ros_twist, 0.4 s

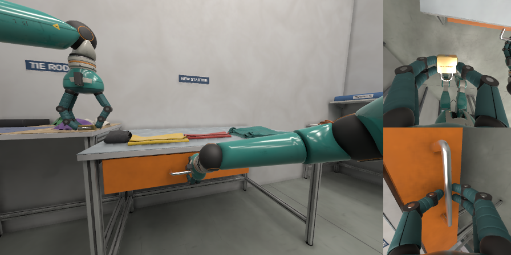R 681 -178 52, 84 1 -54, -54 1 -84, 14, tips 0 -15 146, 12 15 147, -12 16 146. L 619 149 268, 0 -1 -100, 6 -100 1, 34, tips 0 25 145, 12 -26 146, -12 -25 146. Base. Head -17 6. Camera 179 -27 294, 95 -29 -10, -30 -96 0

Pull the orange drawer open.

right_twist: {linear: {x: 0.000, y: 0.000, z: 0.000}, angular: {x: 0.00, y: 0.00, z: 0.00}}
right_gripper: {position: 0.000}
right_thumb: {thumb_x: 0.000, thumb_y: 0.015, thumb_z: 0.000}
right_index: {index_x: 0.000, index_y: -0.014, index_z: 0.000}
right_middle: {middle_x: 0.000, middle_y: -0.016, middle_z: 0.000}
left_twist: {linear: {x: 0.000, y: 0.000, z: 0.000}, angular: {x: 0.00, y: 0.00, z: 0.00}}
left_gripper: {position: 0.019}
left_thumb: {thumb_x: 0.000, thumb_y: 0.000, thumb_z: 0.000}
left_index: {index_x: 0.000, index_y: 0.000, index_z: 0.000}
left_middle: {middle_x: 0.000, middle_y: 0.000, middle_z: 0.000}
cmd_vel: {linear: {x: 0.000, y: 0.000}, angular: {z: 0.000}}
head: {pan: 0.00, tilt: 0.00}
